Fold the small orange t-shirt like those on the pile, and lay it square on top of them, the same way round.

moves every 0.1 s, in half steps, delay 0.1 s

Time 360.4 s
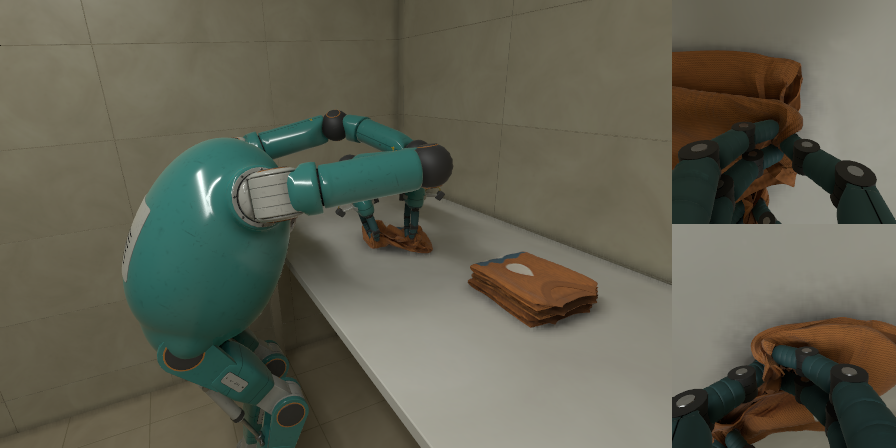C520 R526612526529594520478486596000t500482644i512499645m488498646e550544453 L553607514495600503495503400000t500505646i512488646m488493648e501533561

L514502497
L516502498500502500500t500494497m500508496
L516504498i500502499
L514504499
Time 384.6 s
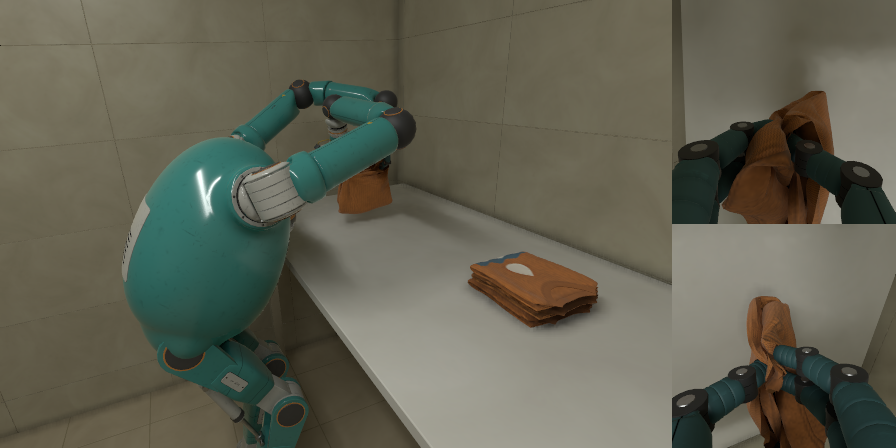C520 R505572574508589545459462583000t500482643i512499645m488498646e536528483 L538571589497591540540538417002t500505644i512487647m488485645e473509597

R490524523509498505500 L489524521508498503500
R493524516510498505500 L492524514508498503500
R498526507510500503500 L498524507510500503500
R504526494510500503500e517516478 L504526494510500505500
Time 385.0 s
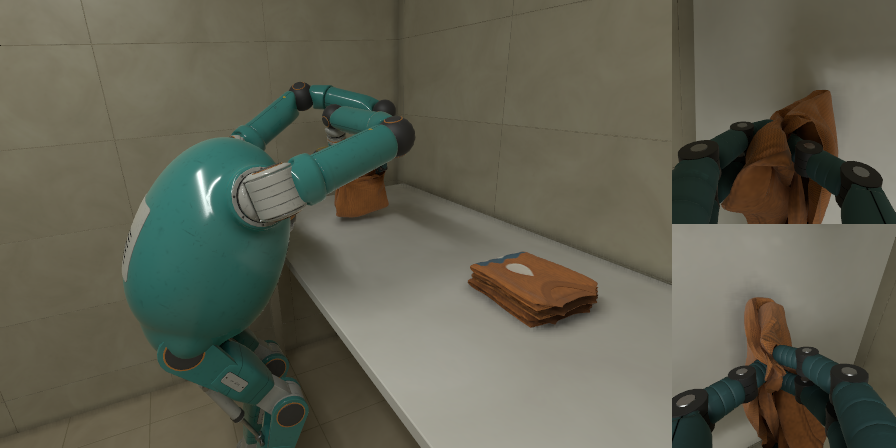C520 R503577579504586551459455579000t500483643i512499645m488498646e537533484 L536577594494588546539545420002t500505644i512487647m488485645e473511599

R508528482510498505500 L508530482510500505500
R511528474510498505500 L511530474510498505500
R514528471510498503500 L514526469508498503500
R514526471508500503500 L514524469508500503500
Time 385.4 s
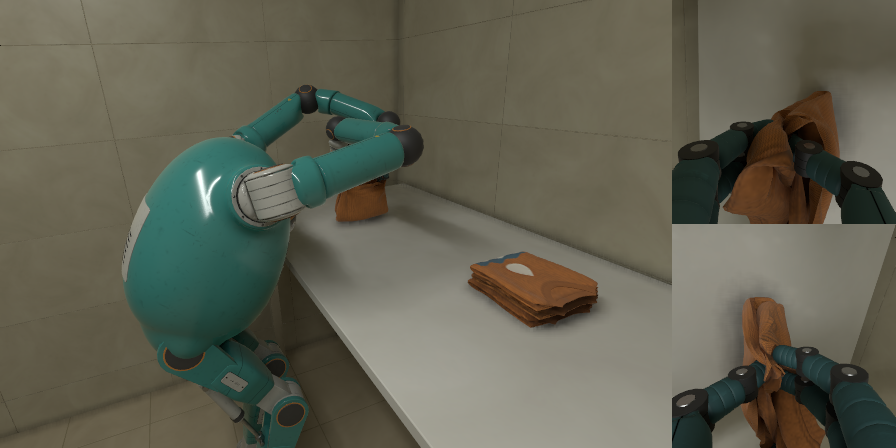C520 R504583576502582557460448576000t500483643i512499645m488498646e541538479 L538583591491584553538552424002t500505644i512486647m488485645e479514594

R514524471505500502500 L512522471508500503500
R514520471505500502500 L512520471505500502500
R514520469505500502500 L514520469505500502500
R514518469505498502500 L514518469505500502500
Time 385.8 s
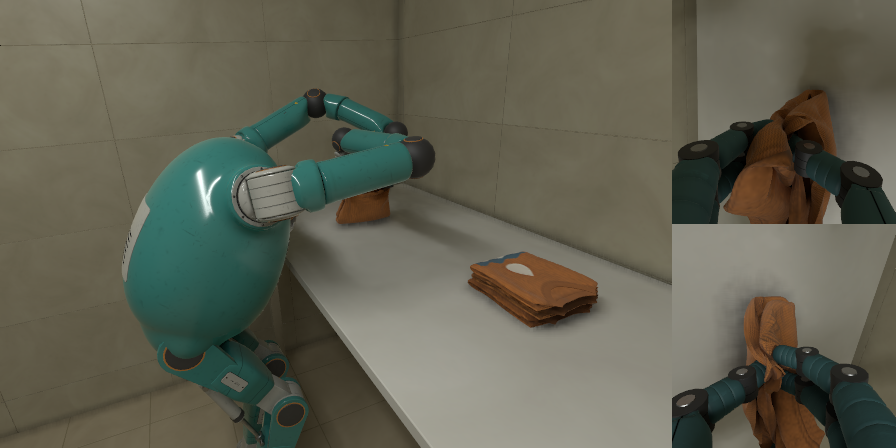C520 R507588570500579561461444573000t500483643i512499645m488498646e546543470 L540588584489581557537557426002t500505644i512486647m488485645e486517588

R514518471505498502500 L514518471505500502500
R514518471505500502500 L514516471505500502500
R512518471505500502500 L512518471505500502500
R512518471505500502500 L512518471505500502500
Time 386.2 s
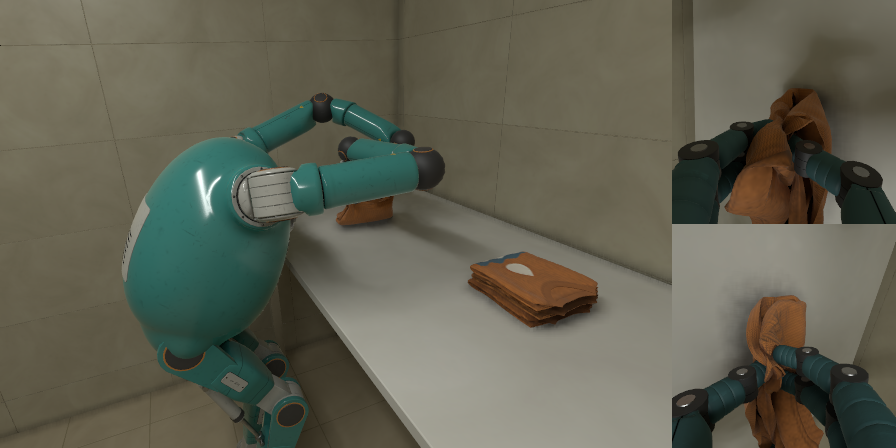C520 R510592563498577564461440570000t500483643i512499645m488498646e549548461 L543592578487579560536560429002t500505644i512486647m488485645e491521581

R512518471504500500500e508512460 L512518471504500500500
R511518474504498500500e507510463 L511518474504500500500
R512520476504498500500 L510518477505500502500t500479488e517514466
R510520477503500501500t500520491 L510520477
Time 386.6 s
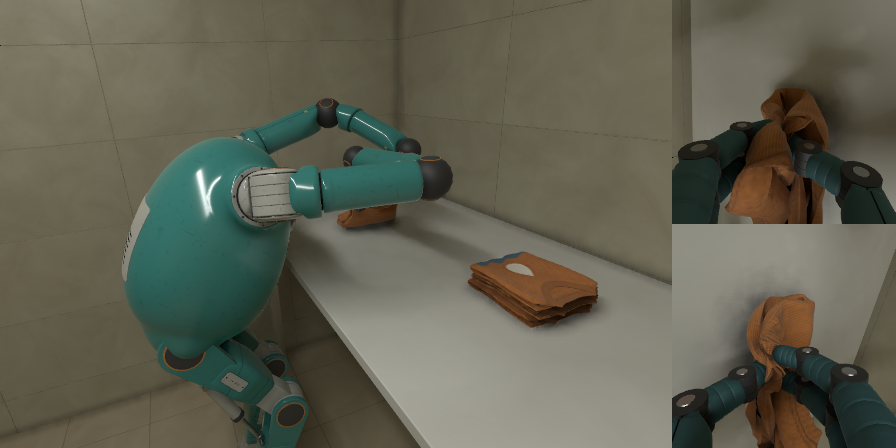C520 R512596557497574567461437567000t500483643i512499645m488498646e551551453 L546596572486576563535563431002t500505644i512486647m488485645e496524574

R510518477503500501500 L512516476504500500500
R509520479503500501500 L509518479
R509520479503500501500 L508520482503500501500
R510518481503500501500 L508518482
